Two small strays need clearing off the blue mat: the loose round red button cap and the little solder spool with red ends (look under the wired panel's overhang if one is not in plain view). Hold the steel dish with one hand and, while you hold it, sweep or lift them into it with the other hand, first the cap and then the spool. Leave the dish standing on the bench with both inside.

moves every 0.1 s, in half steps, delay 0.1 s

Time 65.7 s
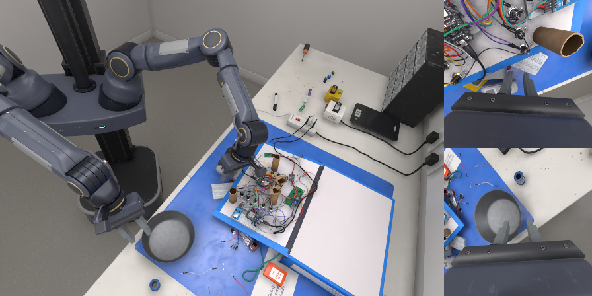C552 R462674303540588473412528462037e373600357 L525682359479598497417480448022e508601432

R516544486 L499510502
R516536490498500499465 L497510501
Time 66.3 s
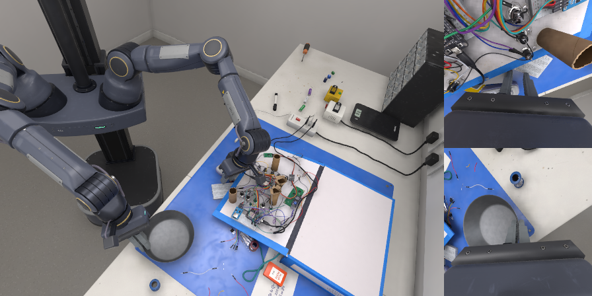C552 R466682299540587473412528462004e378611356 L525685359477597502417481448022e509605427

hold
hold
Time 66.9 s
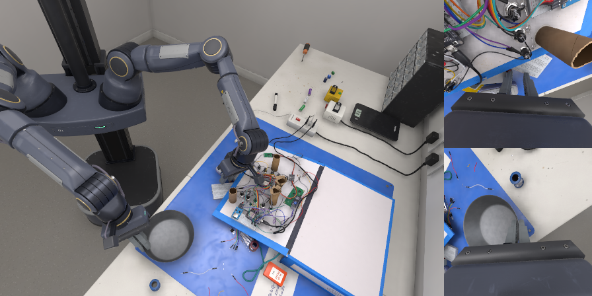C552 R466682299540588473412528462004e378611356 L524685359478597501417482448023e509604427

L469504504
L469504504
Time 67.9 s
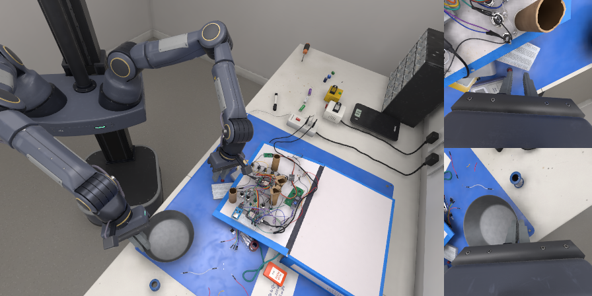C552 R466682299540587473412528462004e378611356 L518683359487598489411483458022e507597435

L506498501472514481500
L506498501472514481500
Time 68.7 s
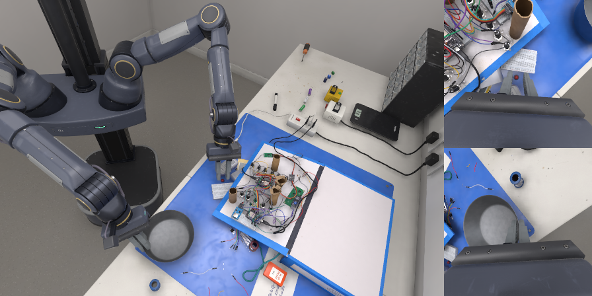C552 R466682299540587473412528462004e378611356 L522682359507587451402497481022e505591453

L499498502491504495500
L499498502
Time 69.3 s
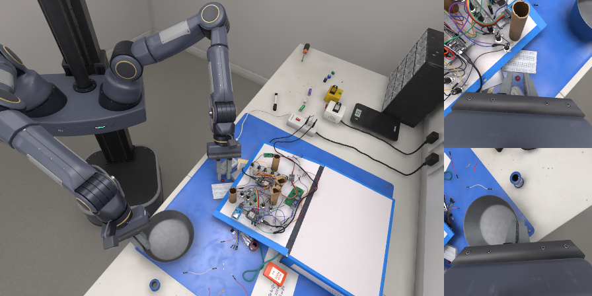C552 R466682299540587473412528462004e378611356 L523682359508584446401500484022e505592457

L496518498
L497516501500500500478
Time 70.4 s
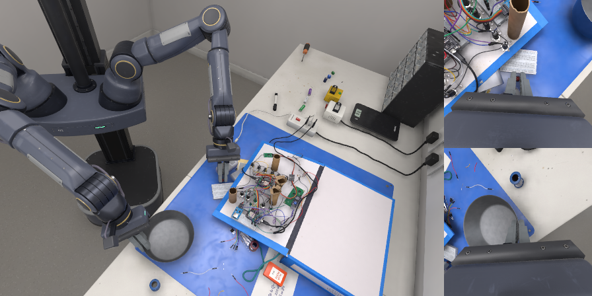C552 R466682299540587473412528462004e378611356 L522683357508584446401500484008e506593455

L444440443501522498500
L437460435500532500500
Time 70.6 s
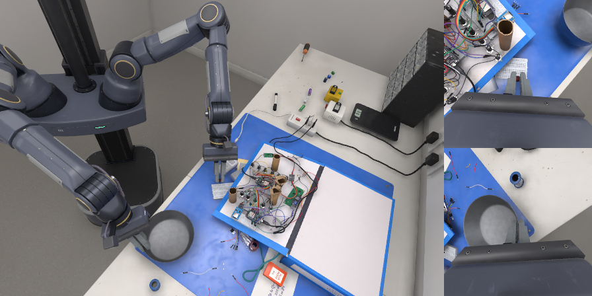C552 R466682299540587473412529462004e378611356 L517677352506584446401500490008e505590453

L439480436502536501500
L439490436502540501500
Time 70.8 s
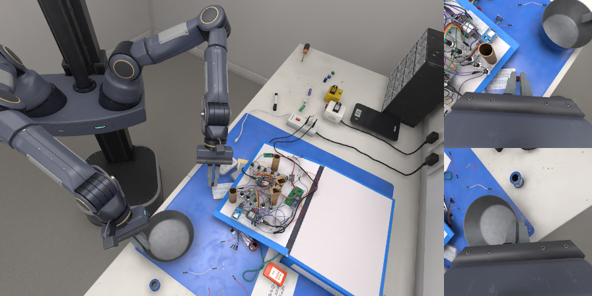C552 R466682299540587473412529462004e378611356 L511674345499584446400500502008e505591450

L438490438501540498500
L438492441500540500500
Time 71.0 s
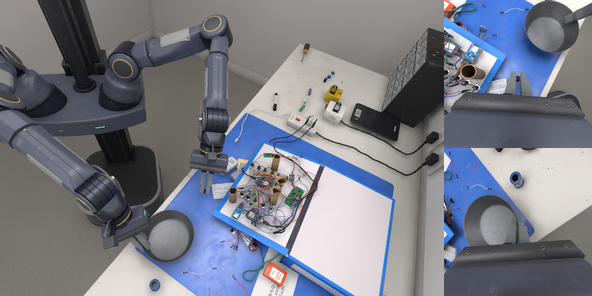C552 R466682299540587473412528462004e378611356 L504673338491585448401500516008e508596445

L438492441500540500500
L438492438500538500500
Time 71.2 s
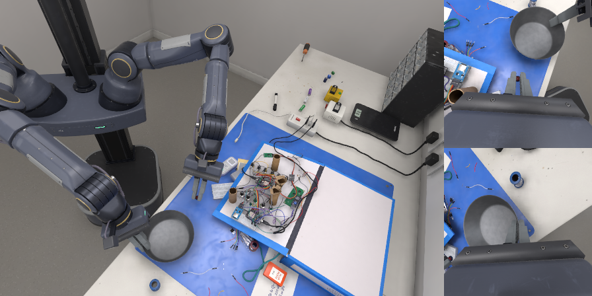C552 R466682299540587473412528462004e378611356 L498672332484585450405500531008e509600439

L439492439501538498500
L439500439501538498500
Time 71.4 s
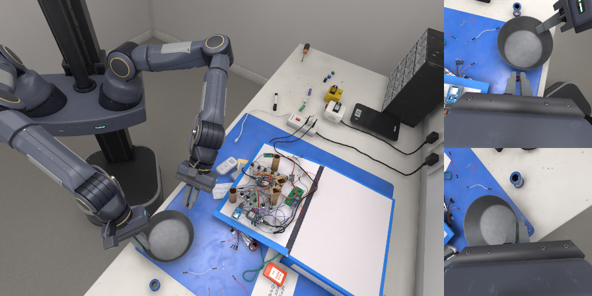C552 R466682299540587473412528462004e378611356 L492671325477585453410500544008e510605432

L442512443501534498500
L453536455500524500500
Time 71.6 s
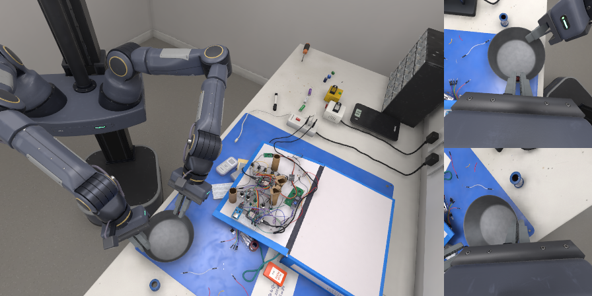C552 R466682299540587473412529462004e378611356 L486672319471585457417500556008e509609423

L468558470500514500500
L485562485
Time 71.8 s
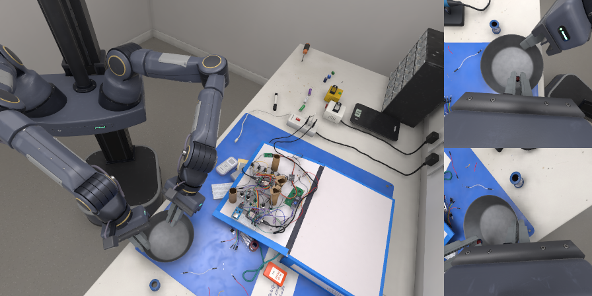C552 R466682299540587473412529462004e378611356 L481677314467586460422500562008e507614416

L494546495500500500518
L497524501
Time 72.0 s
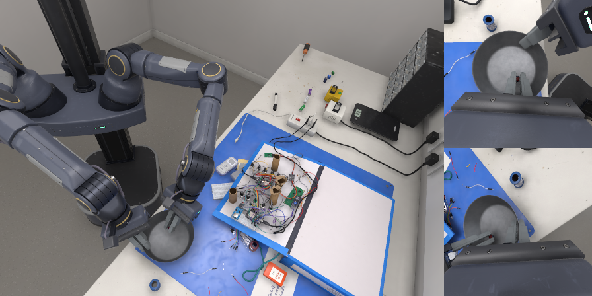C552 R466682299540587473412528462004e378611356 L480683313467586460423500563008e507618413

hold
hold
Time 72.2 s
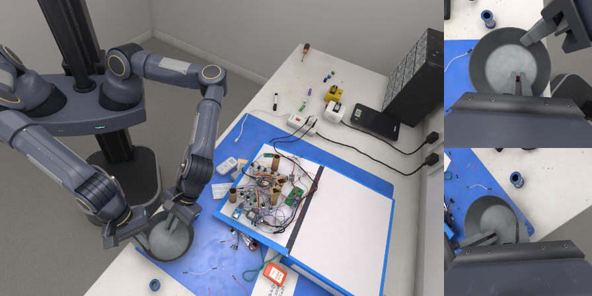C552 R466682299540588473412528462004e378611356 L480685313467585460422500563008e507620413

L499500502
hold
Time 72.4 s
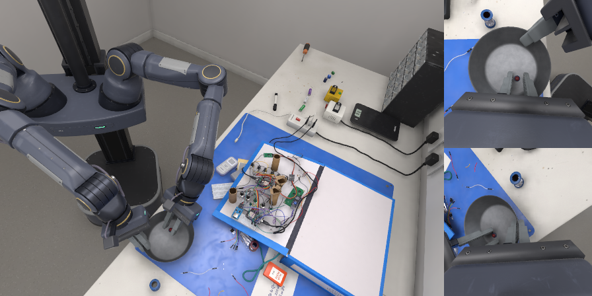C552 R466682299540587473412528462004e378611356 L480685313467586460422499563026e507620413

hold
hold
L500474504
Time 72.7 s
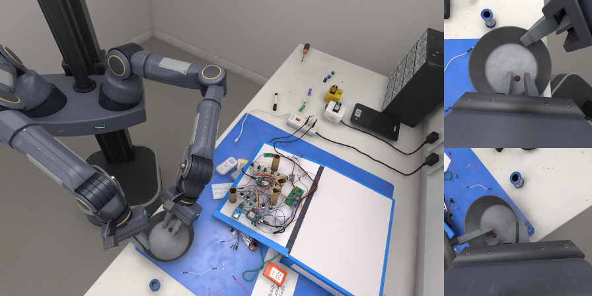C552 R466682299540587473412529462004e378611356 L480685313467586460422499563026e507620413

L505448507499500497500
L524432506502498492500
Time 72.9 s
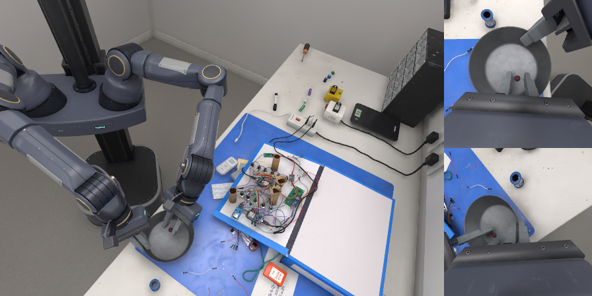C552 R466682299540587473412529462004e378611356 L480684313467586460422499563026e507619413

L546434502503496486503
L569458493505492478500
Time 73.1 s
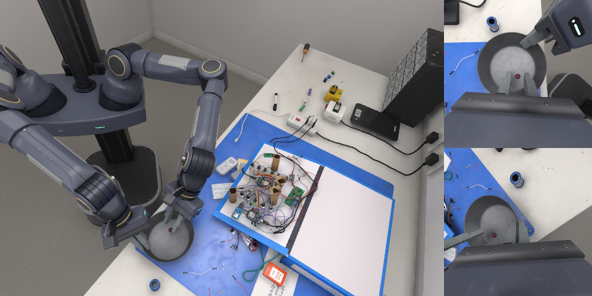C552 R466682299540587473412529462004e378611356 L483677314469586460422501563026e507615414

L586486486506490471504
L591504482508488468500
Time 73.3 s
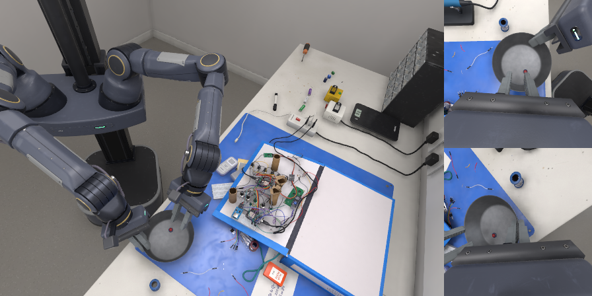C552 R466682299540587473412529462004e378611356 L490672313477589461421506561027e506610414

L594508484508488468500
L592506485508488468500
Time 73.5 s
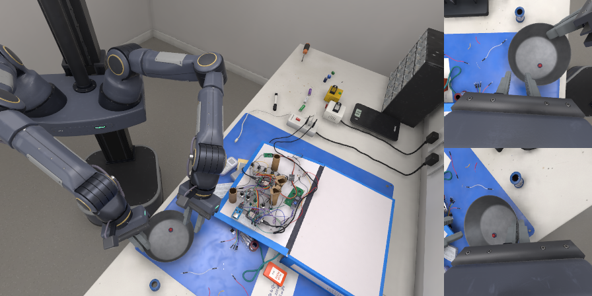C552 R466682299540587473412529462004e378611356 L500672311489592463419513558030e504609411

L594508484507488465503
L591506482507488465500
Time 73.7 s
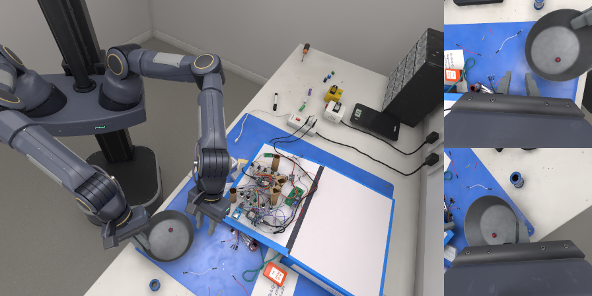C552 R466682299540587473412529462004e378611356 L510673309501594465419521555030e502608407

L592506483506488467500
L590504484508488468500
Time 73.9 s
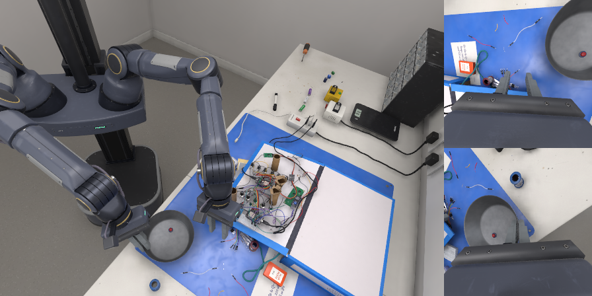C552 R466682299540587473412529462004e378611356 L520674307513594468420529552033e500609403

L584506485507490470500
L565504489504492475500
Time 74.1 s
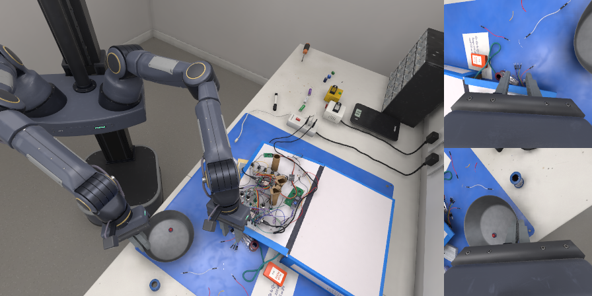C552 R466682299540587473412529462004e378611356 L530675306525593472421537549033e497611398

L547502493503494481503
L524498497501496489500
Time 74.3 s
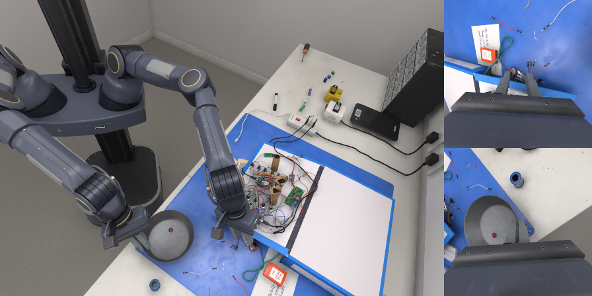C552 R466682299540587473412529462004e378611356 L537676304534590474423543548033e495613394

L507498499
hold
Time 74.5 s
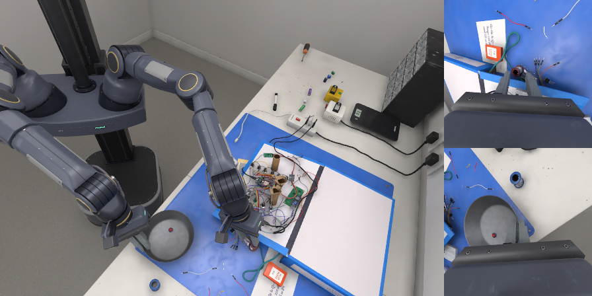C552 R466682299540587473412529462004e378611356 L540676304538589476424545547034e493614392

hold
hold
hold
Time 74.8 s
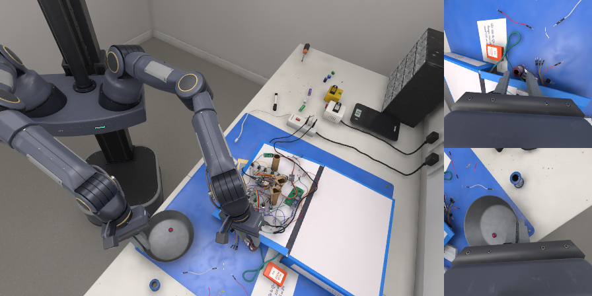C552 R466682299540587473412529462004e378611356 L541676304539589476425546547036e493614392

hold
L506510497
L514524491
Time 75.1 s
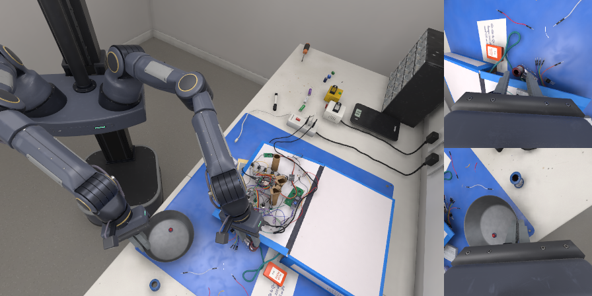C552 R466682299540587473412529462004e378611356 L541676303539589475425546547036e493614392

L512528490
L508522493
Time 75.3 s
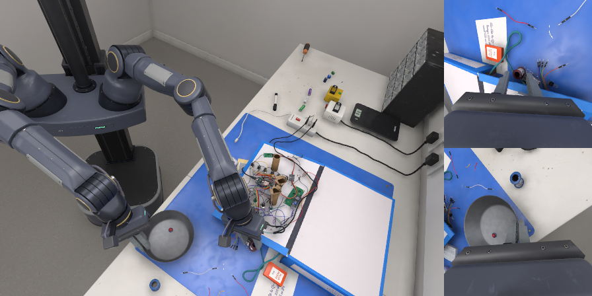C552 R466682299540587473412528462004e378611356 L543679302539589476424546547036e492618390

L509518496
L506518497
